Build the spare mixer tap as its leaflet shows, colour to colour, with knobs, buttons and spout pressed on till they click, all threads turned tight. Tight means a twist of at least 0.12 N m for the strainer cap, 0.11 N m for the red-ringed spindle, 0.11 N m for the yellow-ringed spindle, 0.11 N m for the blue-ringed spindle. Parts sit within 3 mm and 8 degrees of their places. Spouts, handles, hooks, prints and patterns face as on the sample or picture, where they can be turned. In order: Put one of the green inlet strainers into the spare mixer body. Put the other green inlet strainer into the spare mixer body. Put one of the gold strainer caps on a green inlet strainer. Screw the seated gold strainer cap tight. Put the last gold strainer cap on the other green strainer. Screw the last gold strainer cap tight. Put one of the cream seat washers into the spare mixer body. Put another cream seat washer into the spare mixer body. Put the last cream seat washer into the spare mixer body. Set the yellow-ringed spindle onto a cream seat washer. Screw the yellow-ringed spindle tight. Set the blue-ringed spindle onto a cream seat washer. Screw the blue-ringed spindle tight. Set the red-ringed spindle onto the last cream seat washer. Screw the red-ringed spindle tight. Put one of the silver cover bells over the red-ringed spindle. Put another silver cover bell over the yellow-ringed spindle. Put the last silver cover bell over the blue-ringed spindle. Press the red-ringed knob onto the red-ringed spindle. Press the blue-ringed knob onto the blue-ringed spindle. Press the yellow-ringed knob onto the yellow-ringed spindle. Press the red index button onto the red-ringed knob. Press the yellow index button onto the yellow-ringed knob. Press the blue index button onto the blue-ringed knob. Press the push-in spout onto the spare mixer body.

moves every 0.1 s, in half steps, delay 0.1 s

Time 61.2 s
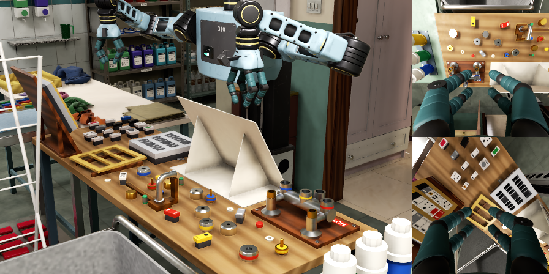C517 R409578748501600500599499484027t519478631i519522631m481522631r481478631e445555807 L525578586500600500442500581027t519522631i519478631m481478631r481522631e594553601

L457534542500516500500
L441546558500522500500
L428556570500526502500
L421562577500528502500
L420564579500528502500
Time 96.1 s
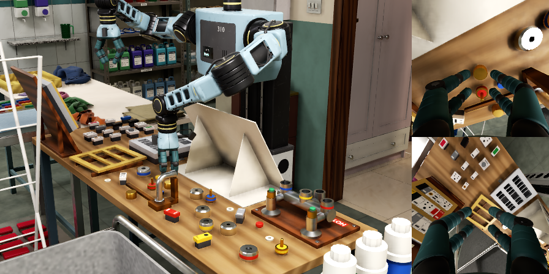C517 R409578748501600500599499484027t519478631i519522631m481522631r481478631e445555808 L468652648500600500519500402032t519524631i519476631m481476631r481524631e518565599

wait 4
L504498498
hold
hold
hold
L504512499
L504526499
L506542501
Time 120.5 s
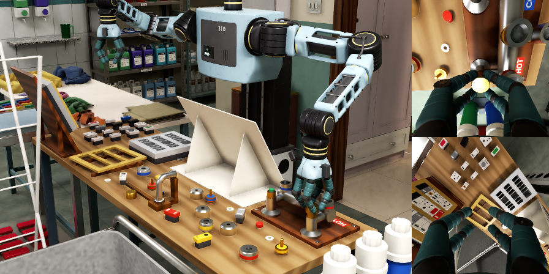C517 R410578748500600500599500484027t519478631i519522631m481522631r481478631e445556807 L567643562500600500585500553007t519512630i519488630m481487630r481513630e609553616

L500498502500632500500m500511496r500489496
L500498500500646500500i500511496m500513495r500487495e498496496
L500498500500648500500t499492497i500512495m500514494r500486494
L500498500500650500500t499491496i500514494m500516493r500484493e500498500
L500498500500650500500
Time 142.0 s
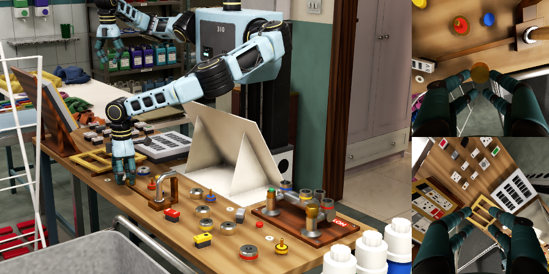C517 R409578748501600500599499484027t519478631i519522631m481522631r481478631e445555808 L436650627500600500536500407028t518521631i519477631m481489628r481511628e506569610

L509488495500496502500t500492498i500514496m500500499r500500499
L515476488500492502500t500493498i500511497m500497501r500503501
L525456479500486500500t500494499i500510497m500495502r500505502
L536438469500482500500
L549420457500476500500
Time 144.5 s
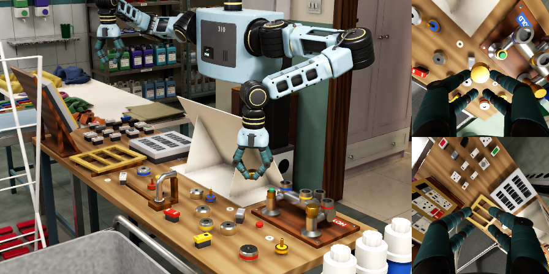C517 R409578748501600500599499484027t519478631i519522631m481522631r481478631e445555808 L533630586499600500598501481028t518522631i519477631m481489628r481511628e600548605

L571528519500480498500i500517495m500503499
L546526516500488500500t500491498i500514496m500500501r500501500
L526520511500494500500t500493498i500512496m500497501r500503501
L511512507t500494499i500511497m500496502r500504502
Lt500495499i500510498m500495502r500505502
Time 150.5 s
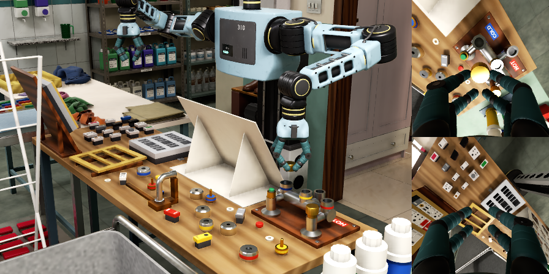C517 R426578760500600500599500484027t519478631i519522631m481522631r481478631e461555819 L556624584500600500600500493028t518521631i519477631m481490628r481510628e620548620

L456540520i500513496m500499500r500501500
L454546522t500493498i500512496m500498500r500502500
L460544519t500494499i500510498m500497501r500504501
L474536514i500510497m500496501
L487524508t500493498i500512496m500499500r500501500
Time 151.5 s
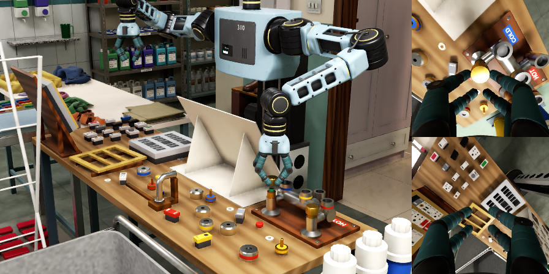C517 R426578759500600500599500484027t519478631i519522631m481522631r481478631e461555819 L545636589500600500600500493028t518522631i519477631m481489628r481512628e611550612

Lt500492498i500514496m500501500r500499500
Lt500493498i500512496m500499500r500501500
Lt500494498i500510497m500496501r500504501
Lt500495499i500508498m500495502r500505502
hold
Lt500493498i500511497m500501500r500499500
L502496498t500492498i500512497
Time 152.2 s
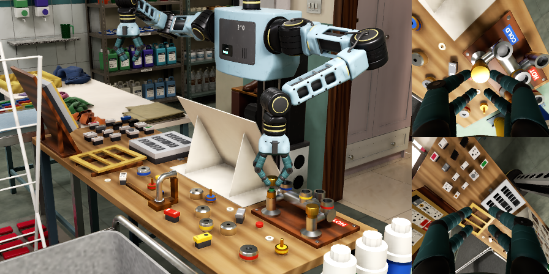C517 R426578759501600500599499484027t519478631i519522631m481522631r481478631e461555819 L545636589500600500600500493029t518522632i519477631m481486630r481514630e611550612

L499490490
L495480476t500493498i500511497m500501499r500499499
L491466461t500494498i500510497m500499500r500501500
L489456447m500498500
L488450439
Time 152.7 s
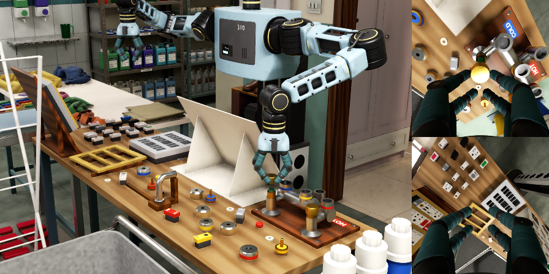C517 R426578759500600500599500484027t519478631i519522631m481522631r481478631e461555819 L544632584500600500600500493028t518522631i519477631m481488629r481513629e610550612

L489452443t500493498i500513496m500501499r500499499
L490462453t500491497i500515495m500505498r500496498
L494474469t500490497i500516494m500506498r500495498
L496486486i500517494r500495498
L499492496r500497499
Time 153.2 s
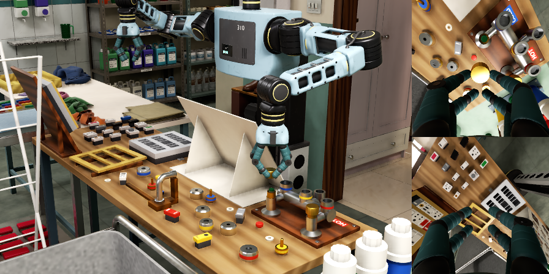C517 R426578759501600500599500484027t519478631i519522631m481522631r481478631e461555819 L541624574500600500600500493028t518522631i519478631m481490627r481511627e607550609

Li500516495r500499500
Lt500491498i500515496m500499501r500501501
Li500514496r500502501
Lt500492498i500513496m500497501r500503501 B497500500
Lt500493498i500512496m500497501r500503501 B486500500
Lt500494498i500510497m500496501r500504501 B470500500
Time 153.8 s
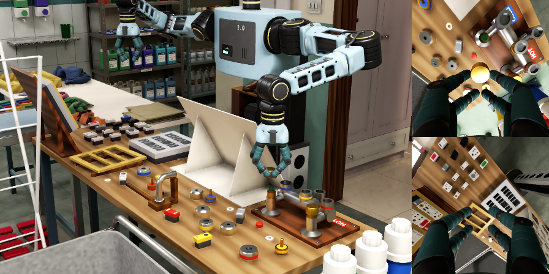C517 R426578759501600500599499484027t519478631i519522631m481522631r481478631e462555819 L541623573500600500600500493028t518522631i519478631m481491628r481509627e607550609

Lr500503501 B457500500
Lt500493498i500512496m500499500r500501500 B453500500
Lt500491497i500514495m500502499r500497499 B458500500
Lt500489497i500518494m500506498r500494498 B472500500
L487506492m500506498r500494498
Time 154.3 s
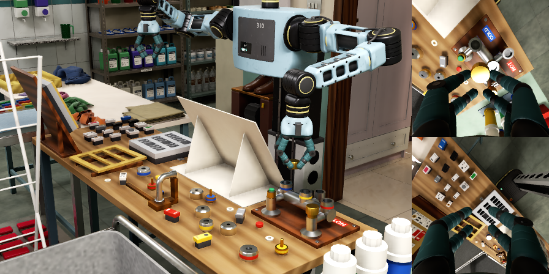C517 R446577774500600499599500484027t519478631i519522631m481522631r481478631e478556831 L560622587499600499600501493028t518522631i519478631m481489628r481511628e623550621

Lt500489497
Li500517495m500501500r500499500
Lt500491498i500515496m500499501r500501501
Lt500492498i500514496m500497501r500503501
Lt500493498i500512496m500496501r500504501
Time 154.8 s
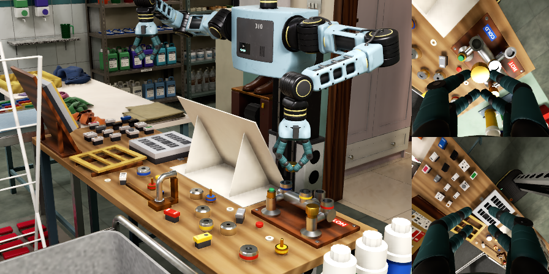C517 R442579771501600500599499484027t519478631i519522631m481522631r481478631e479555832 L558624585500600500600500493028t518522631i519477631m481492627r481508627e624550622

Lt500494499i500511497m500495502r500505502
Li500510497
Li500511497m500499501r500501501
Lt500493498
Lt500494498i500510497m500499500r500501500
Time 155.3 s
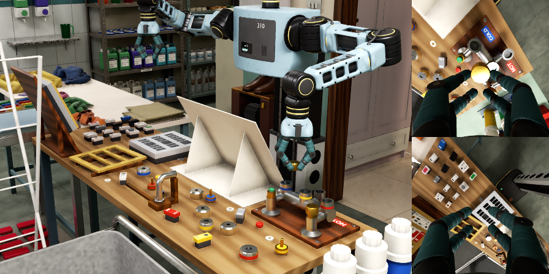C517 R444578772501600500599499484027t519478631i519522631m481522631r481478631e479555832 L559624586500600500600500493028t518522632i519477631m481488629r481513629e624550622

Li500509497m500498500r500502500
L502498504t500495499i500508498m500497501r500503501
L492504503t500494499i500510497m500499500r500501500
L480512505t500492498i500514496m500503499r500497499
L463524507m500504498r500496498
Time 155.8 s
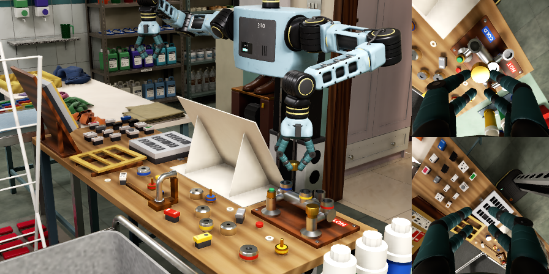C517 R444578773500600500599500484027t519478631i519522631m481522631r481478631e479555832 L559624586500600500600500493029t518522632i519477631m481486630r481514629e624550622

L449536513i500513496
L441544514m500501500r500499500
L444548515t500493498i500512497r500501501
L457540512i500511497m500499501
L475530507m500498501
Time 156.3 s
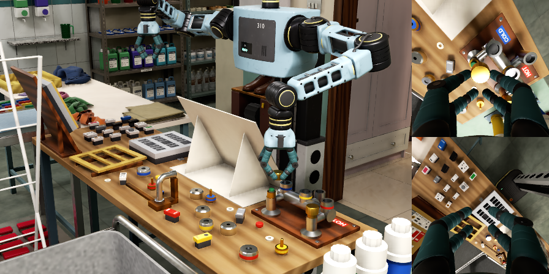C517 R444578772500600500599500484027t519478631i519522631m481522631r481478631e479555832 L547632588500600500600500493028t518522632i519478631m481489628r481512628e615553617

L490516503t500494498i500510497r500502500
Li500509497m500497500
Lt500495499r500502501
L502500502t500493499i500511497m500500499r500499500
Lt500491497i500515495m500505498r500496498
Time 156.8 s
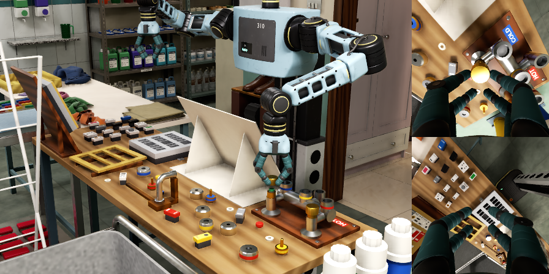C517 R444578772500600500599500484027t519478631i519522631m481522631r481478631e480555832 L545636589500600500600500493029t518522631i519477631m481486629r481514629e612554616

Lt500489497i500516495m500507498r500494498
Lt500490497i500515495m500504499r500496498
Lt500492498r500498500
Lt500493498i500513496m500498501r500501501
Li500512496m500497501r500503501
Lt500494498i500510497m500496501r500504501
Lt500495499i500509498m500496502r500504502
L505496493t500494499i500510497m500498501r500502501
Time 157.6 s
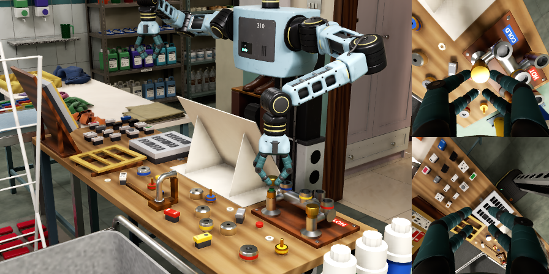C517 R444578772501600500599499484027t519478631i519522631m481522631r481478631e480555832 L545636589500600500600500493028t518522631i519477631m481489628r481512628e612554616

L512494484t500492498i500514496m500502499r500498499
L522490465m500503499
L532486449i500513496m500502499r500498499
L543482430t500493498i500512497m500499500r500501500
L553478414i500511497
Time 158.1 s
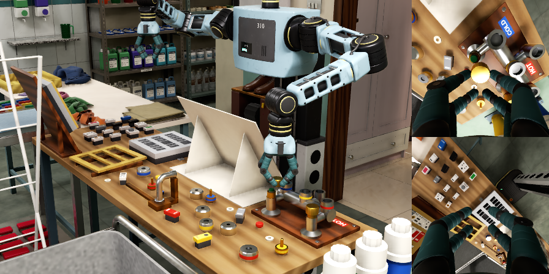C517 R444578772501600500599499484027t519478631i519522631m481522631r481478631e480555832 L549634582500600500600500493028t518522632i519478631m481489628r481511628e613554616

L553478414m500498501r500502501
L548480421
L537484441i500512496m500501500r500499500
L527488458
L515492478
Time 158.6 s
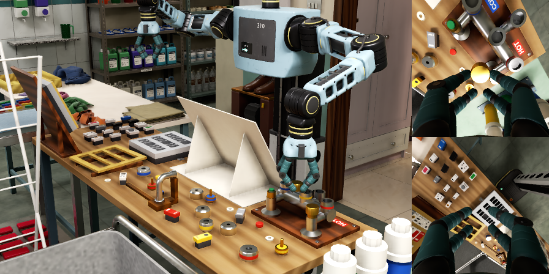C517 R444578772500600500599500484027t519478631i519522631m481522631r481478631e480555832 L559630566499600501600501493028t518522631i519478631m481488629r481512629e612553616

hold
Li500511497m500499500r500501500
L502498502
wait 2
Lt500492498i500512497m500501500r500499500 B500493500
B500480500
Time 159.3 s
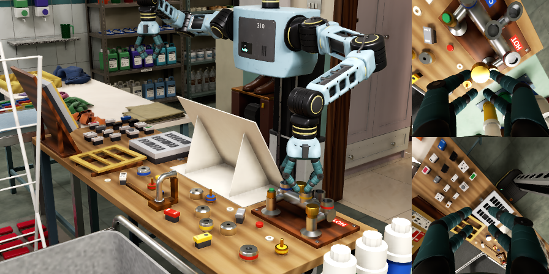C517 R444578772500600500599500484027t519478631i519522631m481522631r481478631e480555832 L560630563500600500600500493028t518522631i519478631m481488629r481513629e612553616

Li500513496 B499464500
B499454500
Lt500493498i500511497m500499500 B499451500
Lt500494498r500501500 B499458500
Li500510497m500498500r500502500 B499471500
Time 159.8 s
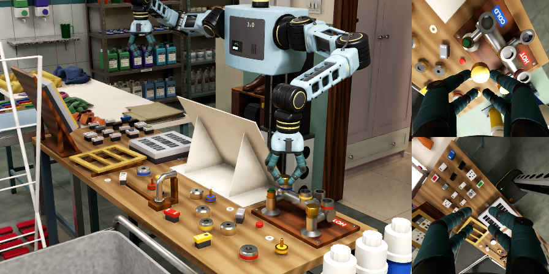C517 R434578787501600500599499484027t519478631i519522631m481522631r481478631e470556847 L550629578500600500600500493028t518522631i519477631m481489628r481512629e602553630

Lm500498501r500502501
Lt500493498i500512497m500501500r500499500
Lt500491498i500515496m500504499r500496499
Lt500490497i500516495m500506498r500495498
L495492509m500504498
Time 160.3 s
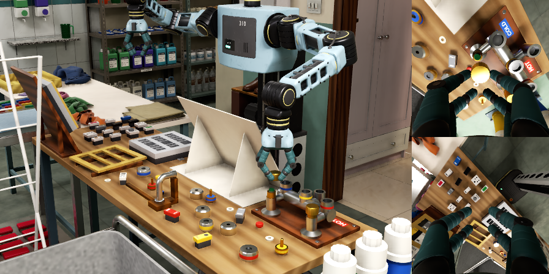C517 R431578792500600500599500484027t519478631i519522631m481522631r481478631e465555852 L547631583500600500600501493028t518522631i519478631m481488629r481512629e598554636

Lt500491498i500514496m500501500r500499500
Lt500492498i500512496m500498501r500502501
Lt500493498i500511496m500496501r500504501
Lt500494498i500510497m500496501r500504501
Li500509497m500496501r500504501
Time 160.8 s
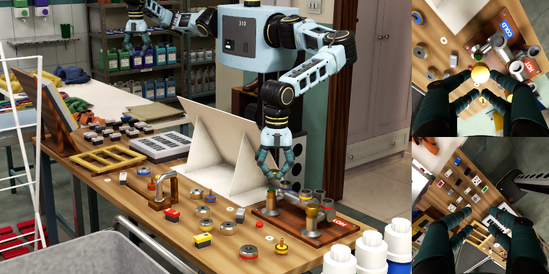C517 R430578793501600500599499484027t519478631i519522631m481522631r481478631e466555852 L546629584500600500600500493028t518522631i519478631m481490628r481510628e598553636

Li500510497m500498500r500502500
Lt500491498i500515496m500504499r500496499
Lt500489497i500518494m500507497r500493497
L499502508t500488497i500520493m500509497r500491497
L498508514i500519494m500505498r500495498
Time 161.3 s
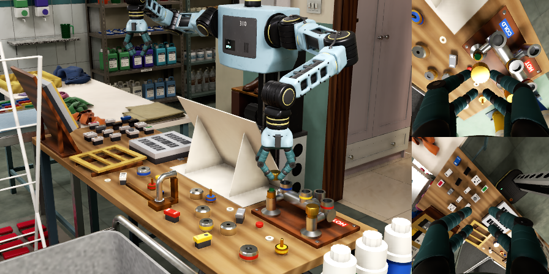C517 R430578793500600500599500484027t519478631i519522631m481522631r481478631e466555852 L546630584500600500600500493028t518522631i519478631m481488628r481512628e598553636

L497516521t500490497i500517494m500501500r500499500
L495522525t500491497i500514495m500497501r500503501
L493524523t500493498i500512496m500495502r500505502
L494522519t500494499i500510497m500494502r500506502
L498516512t500495499
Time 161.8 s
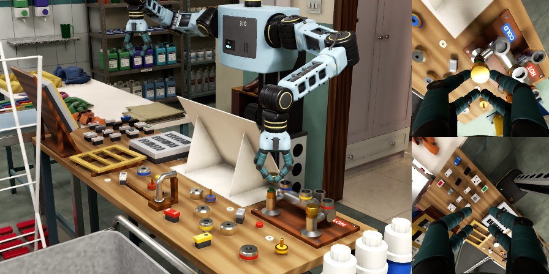C517 R430578793500600500599500484027t519478631i519522631m481522631r481478631e466555852 L545633587500600500600500493028t518522631i519478631m481491627r481509627e599554637

Lt500494499i500511497m500498501r500502501
Lt500492498i500512497m500501500r500499500
Li500513496m500503499r500497499
hold
Lm500501500r500499500
Lt500493498i500511497m500499501r500501501
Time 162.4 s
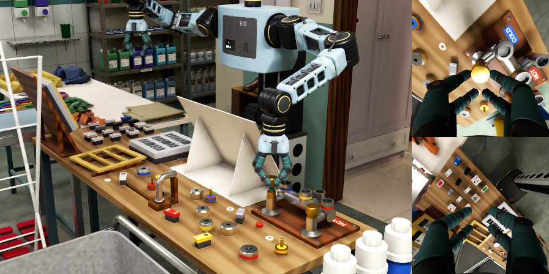C517 R430578793501600500599499484027t519478631i519522631m481522631r481478631e466555852 L544636589500600500600500493028t518522632i519478631m481488629r481512629e599554637

Li500510497m500497501r500503501
L500500502t500494499i500509498m500497501
Lt500495499m500497501r500503501
Li500508498m500497501
Lm500498500
L502500502
L502502500r500501500
L502510500
L502520498t500494498i500510497m500501500r500499499
L502528500t500493498i500511497m500503500r500498499
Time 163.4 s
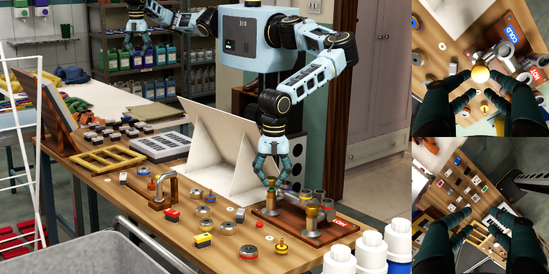C517 R430578793500600500599500484027t519478631i519522631m481522631r481478631e466555852 L544637589500600500600500493029t518522632i519477631m481485629r481515630e598555636

L502530500t500492498i500512496m500503499r500497499
L502524502i500513496m500504499r500497499
L502514502m500502499
L502506502i500512497r500499500
Lt500493498i500511497m500499500
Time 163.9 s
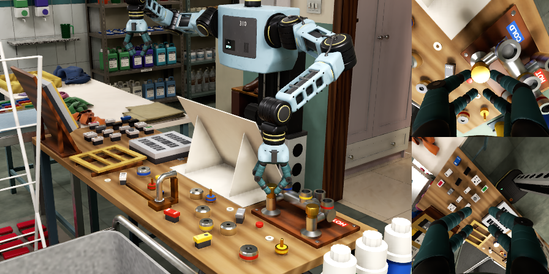C517 R430578793500600500599500484027t519478631i519522631m481522631r481478631e466555852 L545642588500600500600500493028t518522632i519478631m481489628r481512628e596556636

Li500510497r500501500
Lr500502500
hold
Li500511497m500501500r500499500
Lt500496499i500505499r500499500
Lt500501500i500499500m500499500
L502498502t500503500i500498500m500497500r500502500
L502494502t500504500i500496500m500495500r500505500
L502486500t500506500i500493500m500489501r500512501
L502480502t500504500m500488502r500512502
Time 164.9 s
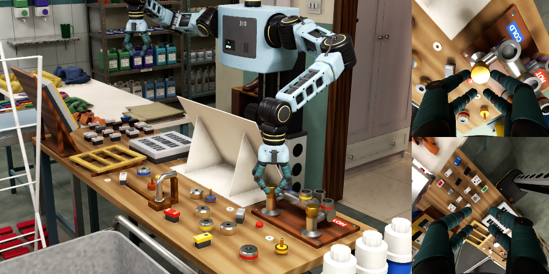C517 R430578793501600500599499484027t519478631i519522631m481522631r481478631e466555852 L545642588500600500600500493033t518525631i519475631m481486628r481513629e596556636

L500478502t500502500i500498500m500489502r500510502
L500480502t500498500i500501500m500496502r500504502
L501486504t500494500i500505500m500502501r500498501
L501492506
L502496514t500495500i500505500
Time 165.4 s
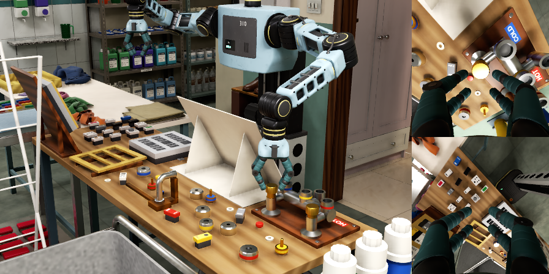C517 R430578793500600500599500484027t519478631i519522631m481522631r481478631e466555852 L544638588500600500600500493038t518526631i519472631m481476631r481524631e598555636

L503498520i500505500m500502500r500498500
L505502524t500497499i500504499m500504499r500496499
L503508522t500493498i500509498m500510497r500489497
L502514518t500499500i500501500m500500501r500500501
L501518510m500498501r500502501
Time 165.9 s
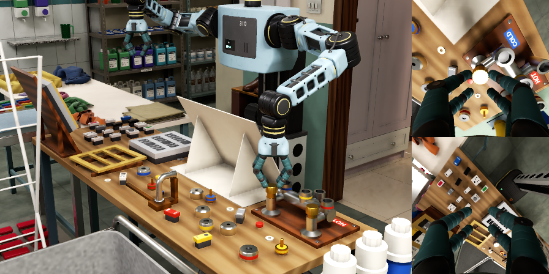C517 R430578793501600500599499484027t519478631i519522631m481522631r481478631e466555852 L545638591500600500600500493026t518521631i519478631m481480631r481520631e600554637

L503518506t500503501
L502514502
L502508502t500501500
Lm500499500r500501500
L500500502
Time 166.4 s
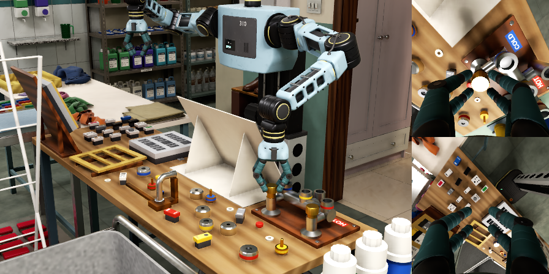C517 R430578793501600500599499484027t519478631i519522631m481522631r481478631e466555852 L545642593500600500600500493025t518521631i519479631m481480631r481520631e599555637

L500500502t500499500i500501500m500501500r500498500
Lt500490500i500510500m500509500r500495500
Lm500510500
Lt500495500i500504500m500505500r500495500
Lt500501500i500499500m500505500r500495500
Lm500500499r500495500
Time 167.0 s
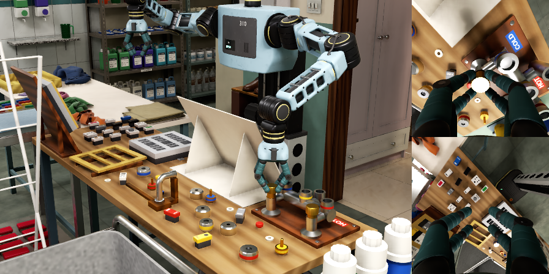C517 R430578793501600500599499484027t519478631i519522631m481522631r481478631e466555852 L545642593500600500600500493014t518515632i519484631m481486631r481516631e599555637

Lt500493498i500508498m500507498r500494498
Lt500488496i500515495m500513495r500489495
Lt500486495i500518493m500517493r500486493
Lt500489495
L502500502t500489495i500516493m500515493r500487494
hold
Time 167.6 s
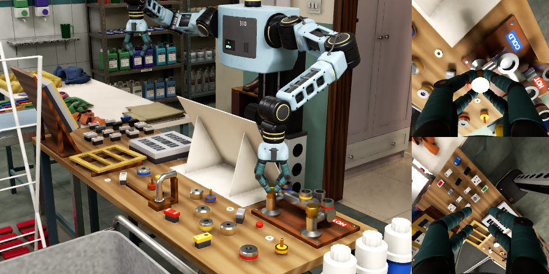C517 R430578793501600500599499484027t519478631i519522631m481522631r481478631e466555852 L545642593500600500600500493008t519512631i519487631m481489631r481512630e599555637

L502500502t499490496r500488495
Li500517493m500515493r500487495
Lt499488495i500519491m500517491r500485493
Lt499489496i500517493m500515493r500487495
Lt499490496i500515493m500514494r500488495
L502500502500528500500t499491497i500514494m500513495r500489496
L502500502500574500500m500512495r500490496
L502500502500612500500i500513495
L502500502500632500500i500514494
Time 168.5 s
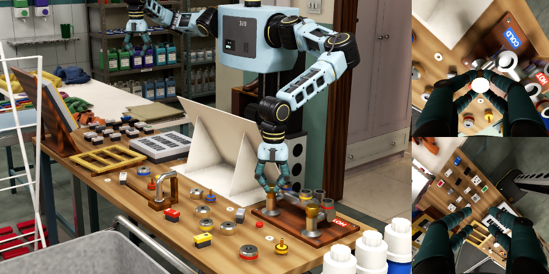C517 R430578793501600500599499484027t519478631i519522631m481522631r481478631e466555852 L545642593500600500597500478008t519511631i519488631m481490631r481512630e599555637

L502500502498638500500t499490495i500515493m500514493r500488494
L502500502498640500500t499489495i501517492m501516492r501486493
L502500500498638500500i501518492
L502500500500638500500
L502500500500638500500
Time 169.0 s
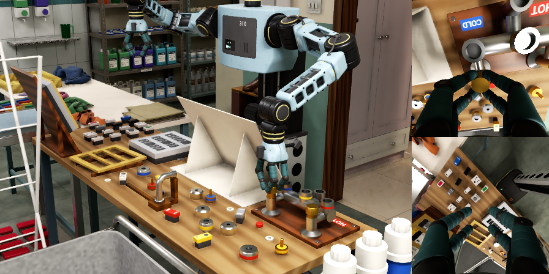C517 R430578793501600500599499484027t519478631i519522631m481522631r481478631e466555852 L545643593500600500533500406007t519511630i519488631m481490630r481511630e599556637

L502500500498640500500
L502500500498638500500e500492498
L502500500498638500500
L502500500500638500500
L502500500500640500500
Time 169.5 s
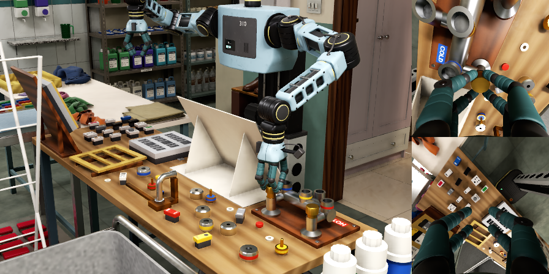C517 R430578793501600500599499484027t519478631i519522631m481522631r481478631e465555852 L545643593500600500436500423007t519511630i519488631m481490630r481511630e599555637

L502500500500640500500
L502500500500638500500
L502500500500638500500
L500500500500638502500i501517492m501515493r501487494
L500500500500638502500
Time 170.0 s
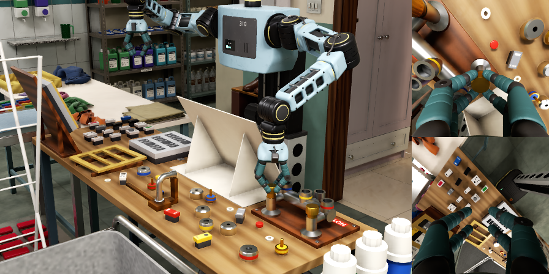C517 R430578793501600500599499484027t519478631i519522631m481522631r481478631e465555852 L545643593500600500400500506007t519511630i519488630m481490630r481511630e599556637

L500500500500638502500
L500500500500640500500
L500500500500640500500
L500500500500640500500
L500500500500638500500
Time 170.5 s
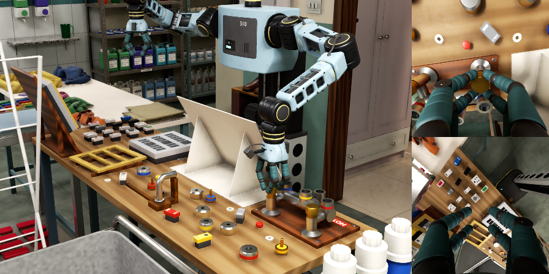C517 R430578793500600500599500484027t519478631i519522631m481522631r481478631e465555852 L545643593500600500455500589007t519511630i519488630m481490630r481511630e599556637

L500500500500638500500i501517492m501515493r501487495
L500500502500638500500t499490496i501516492m501515493r501487495e498494498
L500500502500610500500t499495498i501508497m501507497r501494498
L500500502500566500500t500501500i500499500m500499500r500500499
Lt500502500i500497500m500497500r500502500
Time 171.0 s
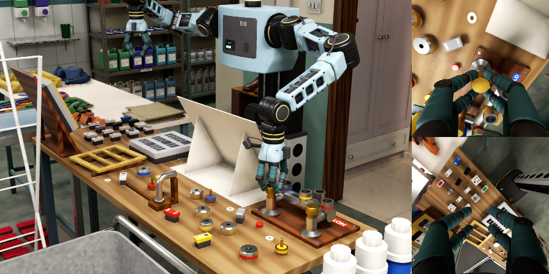C517 R430578793500600500599500484027t519478631i519522631m481522631r481478631e465555852 L545643593500600500553500585007t519511630i519488630m481490630r481511630e599555637

Lt500504500i500496500m500496500r500504500
Lt500512500i500489500m500487500r500512500
Lt499514500i500487500m500484500r500514500
Lt499511500m500485500r500514500
Lt499503500i500496500m500494500r500505500
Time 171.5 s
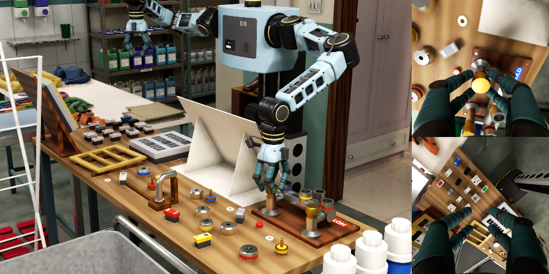C517 R430578793501600500599499484027t519478631i519522631m481522631r481478631e466555852 L545643593500600500568500573028t519522631i519478631m481480631r481521630e599555637

Lm500500501r500500501
hold
Li500501500
Lm500501500r500499500
hold
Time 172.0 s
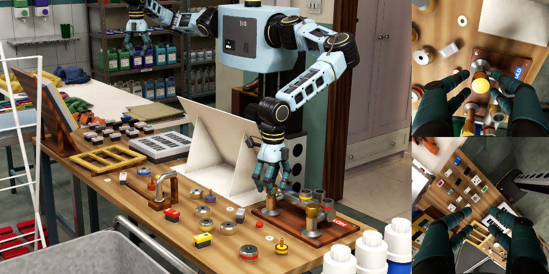C517 R430578793501600500599500484027t519478631i519522631m481522631r481478631e466555852 L545643593500600500568500573035t518525631i519475631m481475631r481526631e599555637

hold
L502498502500452502500
L502498502500404502500
L502498502500368500500
L502498502500358500500
L500498502500356500500
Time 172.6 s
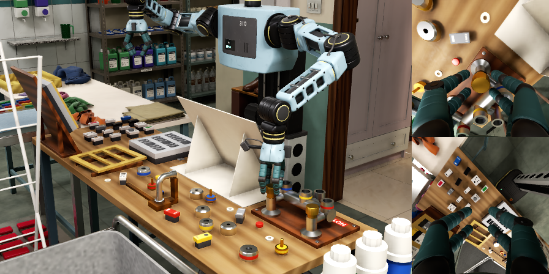C517 R430578793500600500599500484027t519478631i519522631m481522631r481478631e466555852 L545643593500600500521500598035t518525631i519475631m481475631r481524631e599555637

L500498502500356500500
L502500502500356500500
L502500502500356500500
L500498500500356500500
L500498502500356500500
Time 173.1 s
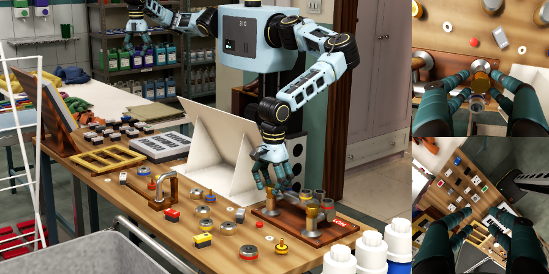C517 R430578793501600500599499484027t519478631i519522631m481522631r481478631e466555852 L545643593500600500431500572035t518525631i519475631m481475631r481525631e599556637

L502498502500356500500
L502498502500356500500
L502498502500356500500e498492496
L500498502500356500500
L500496500500356500500
